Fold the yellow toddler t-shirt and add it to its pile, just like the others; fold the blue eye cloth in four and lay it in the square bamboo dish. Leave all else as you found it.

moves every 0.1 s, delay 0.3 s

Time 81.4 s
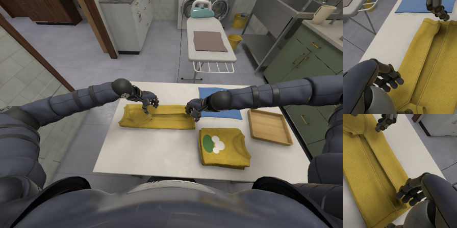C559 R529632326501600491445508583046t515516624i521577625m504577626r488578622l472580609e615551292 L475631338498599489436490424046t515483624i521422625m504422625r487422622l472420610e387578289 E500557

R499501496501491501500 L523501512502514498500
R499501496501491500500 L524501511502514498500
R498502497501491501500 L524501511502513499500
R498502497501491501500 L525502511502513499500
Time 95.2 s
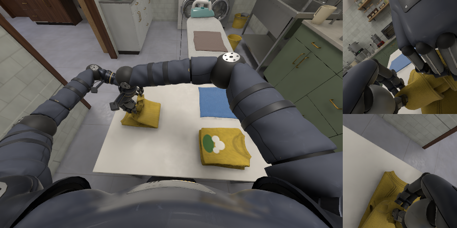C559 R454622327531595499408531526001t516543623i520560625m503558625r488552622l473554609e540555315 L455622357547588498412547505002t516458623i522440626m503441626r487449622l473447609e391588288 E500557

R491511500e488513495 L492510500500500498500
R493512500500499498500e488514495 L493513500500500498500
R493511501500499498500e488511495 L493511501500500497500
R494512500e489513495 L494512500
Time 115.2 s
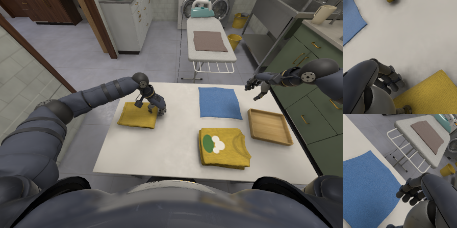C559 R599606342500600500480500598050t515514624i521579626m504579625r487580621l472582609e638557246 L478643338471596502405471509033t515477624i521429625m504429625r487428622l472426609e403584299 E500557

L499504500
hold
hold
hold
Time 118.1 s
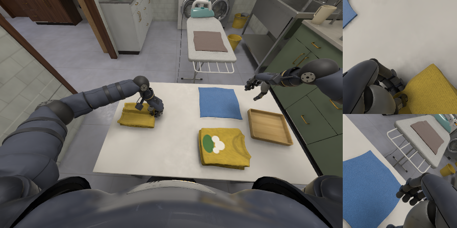C559 R599606342500600500480500598050t515514624i521579626m504579625r487580621l472582609e638557246 L474647338464593502407464509000t517457621i521442625m504442624r487444622l472442609e404584300 E500557

Lt501481492i499515495m500507498r500502499l501501500
Lt502479490i499516494m500507497l501502500
Lm500507497r500502500
Lt502479490i500517493m500508497r500502500l500502500
hold
Li499517493r500502500
Lt501478489m501508496
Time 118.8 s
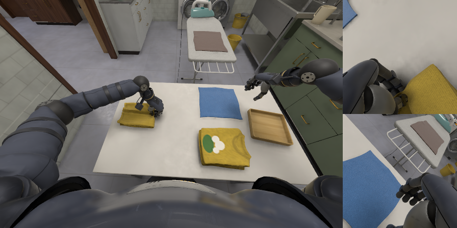C559 R599606342500600500480500598050t515514624i521579626m504579625r487580621l472582609e638557246 L474647338464593502407464509000t516457622i520442625m504443625r487447622l473446609e404584300 E500557

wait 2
L500499500
L500498500
L500496500500500501500
L500495500
L500494500500500501500
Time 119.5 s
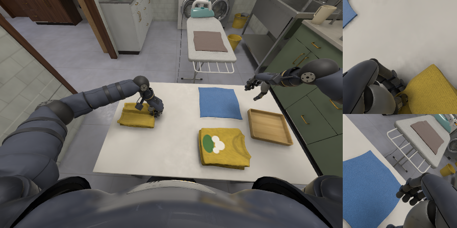C559 R599606342500600500480500598050t515514624i521579626m504579625r487580621l472582609e638557246 L474647338464593502407464509000t517457622i522443626m503444625r487449622l473447609e404584300 E500557

L500493500500500501500
L500491500
L500490499500500501500
L500490499500500502500
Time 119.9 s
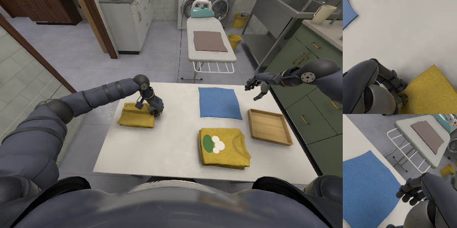C559 R599606342500600500480500598050t515514624i521579626m504579625r487580621l472582609e638557245 L474645338463593502408463509000t517457622i522443626m503444625r487449622l473447609e404583300 E500557

L500489500
L500488500500500501500
L500486500
L499485500
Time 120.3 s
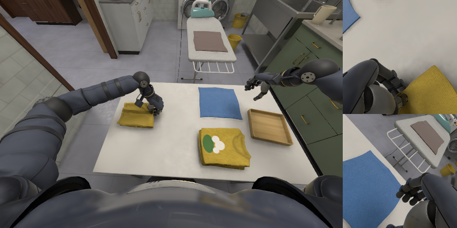C559 R599606342500600500480500598050t515514624i521579626m504579625r487580621l472582609e638557246 L474641338461592502408461509000t517457622i522443626m503444625r487449622l473447609e404582301 E500557

L498484500500499498500
L497482500500499496500
L495481500500499496500
L495479500500499496500
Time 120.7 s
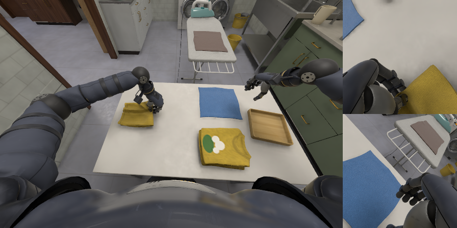C559 R599606342500600500480500598050t515514624i521579626m504579625r487580621l472582609e638557245 L474635338460592502409460509000t517457622i522443626m503444625r487449622l473447609e404579302 E500557

L494478500500499496500e489490496
L494477500500499496500e489489496
L494476500500499495500e490490496
L495476500500500495500
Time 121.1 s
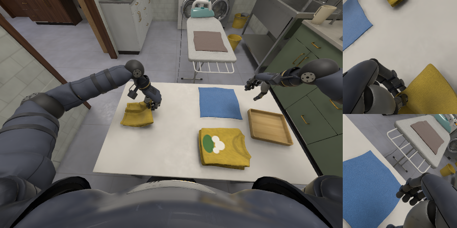C559 R599606342500600500480500598050t515514624i521579626m504579625r487580621l472582609e638557246 L472627338466594502406465507000t517457622i522443626m503444625r487449622l473447609e400577301 E500557

L495477500500499496500
L497477500500499496500
L498477500500499495500
L499476500500498495500
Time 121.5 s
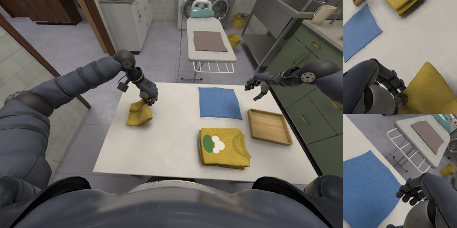C559 R599606342500600500480500598050t515514624i521579626m504579625r487580621l472582609e638557246 L470617338472596502404472507000t517457622i522443626m503444625r487449622l473447609e395572299 E500557

L499477499500498495500
L500477499500498495500
L500478500500498495500
L500478499499498496500
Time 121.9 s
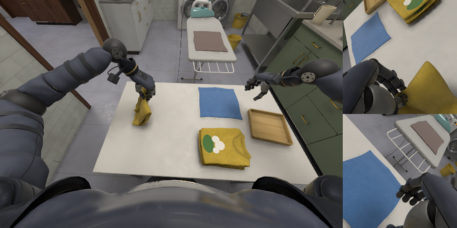C559 R599606342500600500480500598050t515514624i521579626m504579625r487580621l472582609e638557245 L469607338479598502402479504000t517457622i522443626m503444625r487449622l473447609e393569297 E500557

L500479499499498496500
L501479499500498495500
L501480499500498495500
L501481499500498496500
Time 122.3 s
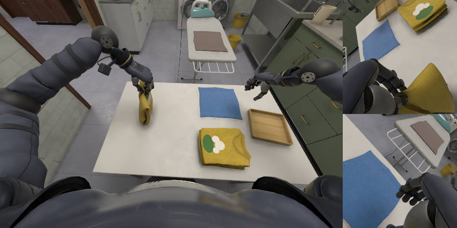C559 R599606342500600500480500598050t515514624i521579626m504579625r487580621l472582609e638557246 L470597338486599501401486502000t517457622i522443626m503444625r487449622l473447609e391567297 E500557

L501482500500498497500e497492499
L501483500500498497500
L501485499500499497500
L502486499500499497500
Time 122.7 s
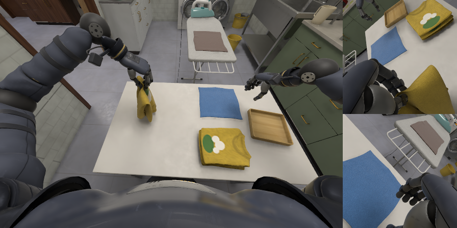C559 R599606342500600500480500598050t515514624i521579626m504579625r487580621l472582609e638557246 L470589337493600500400493499000t517457622i522443626m503444625r487449622l473447609e390565296 E500557

L502487499500499497500
L502489499500499497500
L501491499
hold
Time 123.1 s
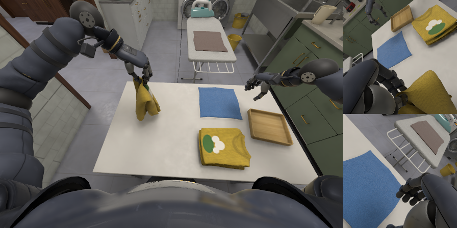C559 R599606342500600500480500598050t515514624i521579626m504579625r487580621l472582609e638557246 L471582337497600500400497497000t517457622i522443626m503444625r487449622l473447609e390562296 E500557

L500498500
hold
hold
hold
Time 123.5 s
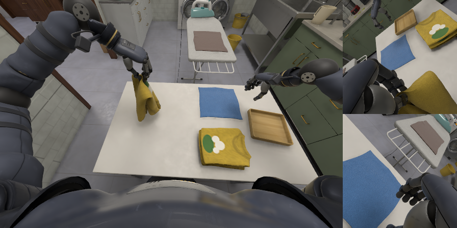C559 R599606342500600500480500598050t515514624i521579626m504579625r487580621l472582609e638557246 L472578337499600500400500496000t517457622i522443626m503444625r487449622l473447609e390562296 E500557

hold
hold
hold
hold
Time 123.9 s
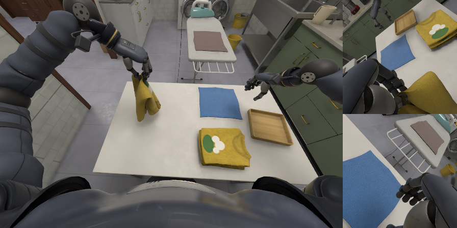C559 R599606342500600500480500598050t515514624i521579626m504579625r487580621l472582609e638557245 L472578337499600500400499496000t517457622i522443626m503444625r487449622l473447609e390562296 E500557

hold
hold
hold
hold
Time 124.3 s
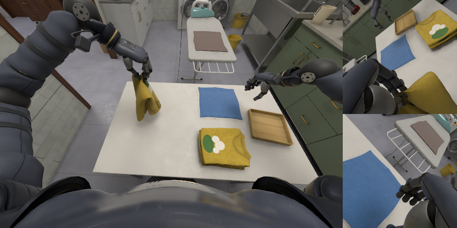C559 R599606342500600500480500598050t515514624i521579626m504579625r487580621l472582609e638557245 L472578337499600500400499496000t517457622i522443626m503444625r487449622l473447609e390562296 E500557

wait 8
B500500495
B500500482
L501500500 B500500465
R502500499 B500500450
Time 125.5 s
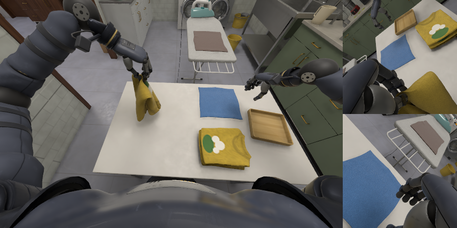C559 R599606342500600500480500598050t515514624i521579626m504579625r487580621l472582609e638557246 L472578337499600500400499496000t517457622i522443626m503444625r487449622l473447609e390562296 E500557

R503500499 L503499500 B500500439
R502500499 B500500432
B500500429
L500500499 B500500431
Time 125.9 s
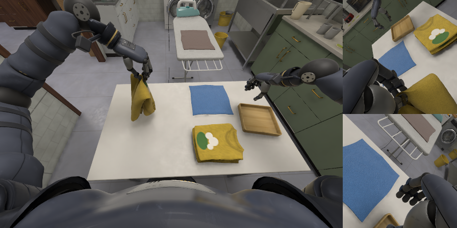C559 R599606342500600500480500598050t515514624i521579626m504579625r487580621l472582609e638557249 L472578337500600500400500496000t517457622i522443626m503444625r487449622l473447609e388562294 E500557

B500500436
B500500445
B500500457
L498500500 B500500472
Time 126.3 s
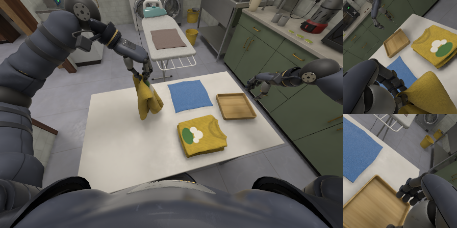C559 R599606342500600500480500598050t515514624i521579626m504579625r487580621l472582609e637557248 L472578337499600500400499496000t517457622i522443626m503444625r487449622l473447609e388562294 E500557

R498499500
R497499501 L497500500
hold
hold
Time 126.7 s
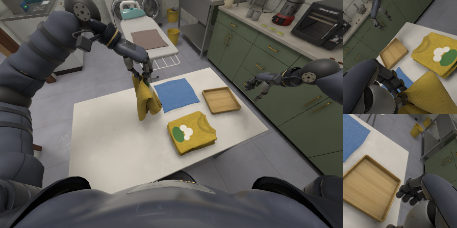C559 R599606342499600500480500598050t515514624i521579626m504579625r487580621l472582609e638557246 L472578337499600500400499496000t517457622i522443626m503444625r487449622l473447609e389562296 E500557

hold
hold
hold
hold
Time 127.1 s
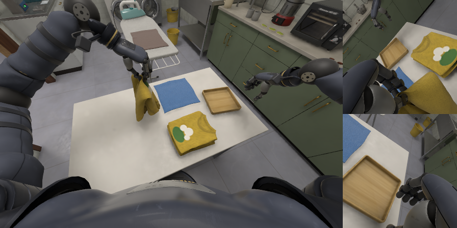C559 R598606342500600500480500598050t515514624i521579626m504579625r487580621l472582609e638557245 L472578337499600500400499496000t517457622i522443626m503444625r487449622l473447609e390562296 E500557

hold
hold
hold
hold
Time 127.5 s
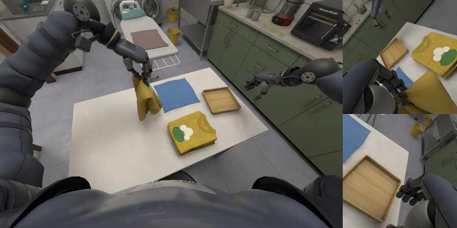C559 R598606342500600500480500598050t515514624i521579626m504579625r487580621l472582609e638557246 L472578337499600500400499496000t517457622i522443626m503444625r487449622l473447609e390562296 E500557

hold
hold
hold
hold
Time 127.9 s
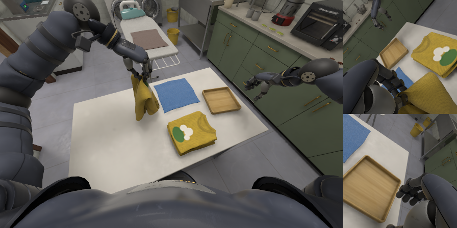C559 R598606342500600500480500598050t515514624i521579626m504579625r487580621l472582609e638557246 L472578337499600500400499496000t517457622i522443626m503444625r487449622l473447609e390562296 E500557

hold
hold
hold
hold
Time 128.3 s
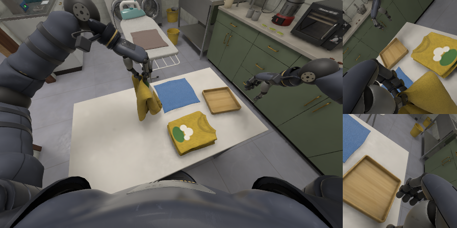C559 R598606342500600500480500598050t515514624i521579626m504579625r487580621l472582609e638557246 L472578337499600500400499496000t517457622i522443626m503444625r487449622l473447609e390562296 E500557

hold
hold
hold
hold
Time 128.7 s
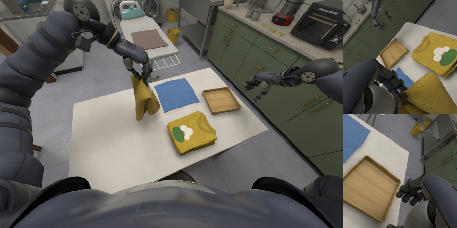C559 R598606342500600500480500598050t515514624i521579626m504579625r487580621l472582609e638557246 L472578337499600500400499496000t517457622i522443626m503444625r487449622l473447609e390562296 E500557

hold
hold
hold
hold
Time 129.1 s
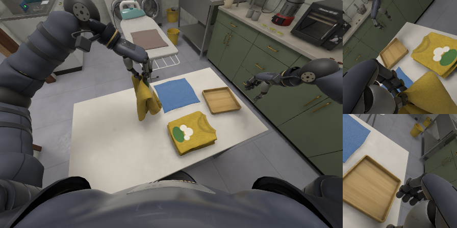C559 R598606342500600500480500598050t515514624i521579626m504579625r487580621l472582609e638557246 L472578337499600500400499496000t517457622i522443626m503444625r487449622l473447609e390562296 E500557

hold
hold
hold
hold
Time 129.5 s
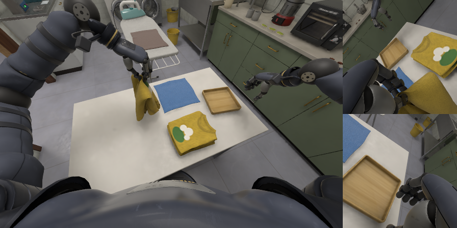C559 R598606342500600500480500598050t515514624i521579626m504579625r487580621l472582609e638557246 L472578337499600500400499496000t517457622i522443626m503444625r487449622l473447609e390562296 E500557

hold
hold
hold
hold
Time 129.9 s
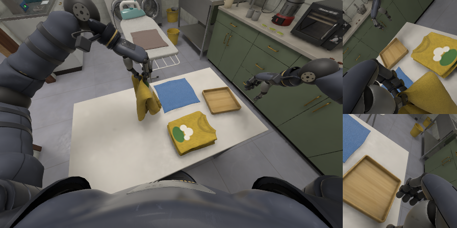C559 R598606342500600500480500598050t515514624i521579626m504579625r487580621l472582609e638557246 L472578337499600500400499496000t517457622i522443626m503444625r487449622l473447609e390562296 E500557

hold
hold
hold
hold
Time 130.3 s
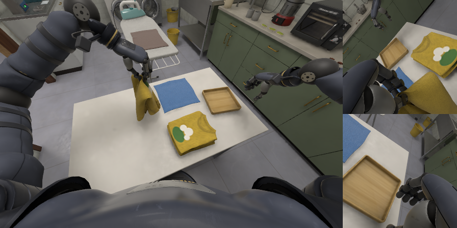C559 R598606342500600500480500598050t515514624i521579626m504579625r487580621l472582609e638557246 L472578337499600500400499496000t517457622i522443626m503444625r487449622l473447609e390562296 E500557

hold
hold
hold
hold
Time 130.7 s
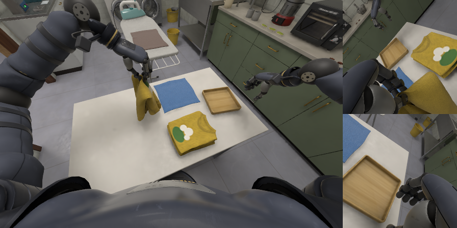C559 R598606342500600500480500598050t515514624i521579626m504579625r487580621l472582609e638557246 L472578337499600500400499496000t517457622i522443626m503444625r487449622l473447609e390562296 E500557

hold
hold
hold
hold
hold
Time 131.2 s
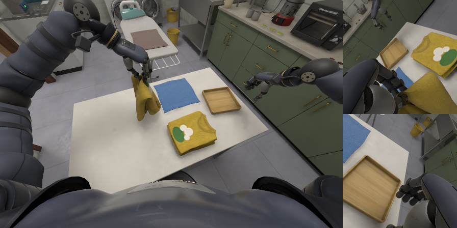C559 R598606342500600500480500598050t515514624i521579626m504579625r487580621l472582609e638557246 L472578337499600500400499496000t517457622i522443626m503444625r487449622l473447609e390562296 E500557

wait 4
R501500500 L504498499
R503499500 L508496498
R505499500 L511495497500500499500
R506499500 L512495496
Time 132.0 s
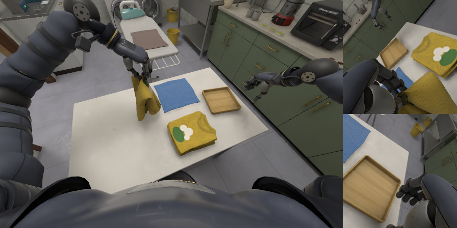C559 R598606342500600500480500598050t515514624i521579626m504579625r487580621l472582609e638557246 L472578337499600500400499496000t517457622i522443626m503444625r487449622l473447609e390562296 E500557

R506500500 L514494495501500499500
R506499500500501500500t500501500i500499500r500499500 L515494496501500498500
R507499500 L516493496
R507499500 L518493495501501498500
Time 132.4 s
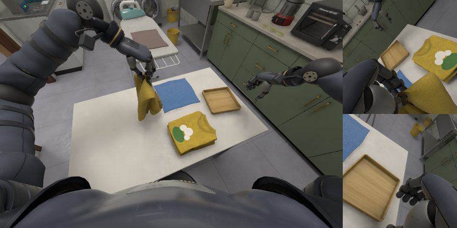C559 R600605342500600500480500598050t515514624i521579626m504579625r487580621l472582609e638556245 L476577336500600500400500496000t517457622i522443626m503444625r487449622l473447609e392561298 E500557

R508499500 L520493494
R509499500500501500500m500499500l500499500 L521493494500500498500
R509499500 L522493495500500498500
R509499501t500501500i500499500 L523493495501500498500
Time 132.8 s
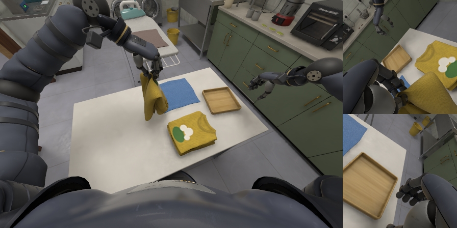C559 R603605342500600500480500598049t515515624i521579626m504579625r487579621l472582609e638556244 L483574334503600502400503496000t517457622i522443626m503444625r487449622l473447609e395560301 E500557

R510498501 L524494494501500498500
R510498500500501500500i500499500r500499500 L525496494501500498500
R510499500 L526497494501500497500e514496508
R510499500m500499500 L527497494501501497500
